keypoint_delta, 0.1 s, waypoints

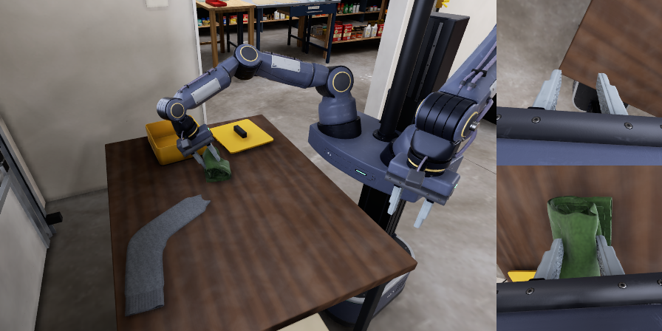R -130 577 853, 44 89 10, -87 45 -20, 40. L 325 448 461, 0 100 0, -71 0 71, 44. Base. Camera 631, 0 57 82, 100 1 0

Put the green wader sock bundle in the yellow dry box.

R499466502484513497480503495 L500500501500500498501500499 B500500500
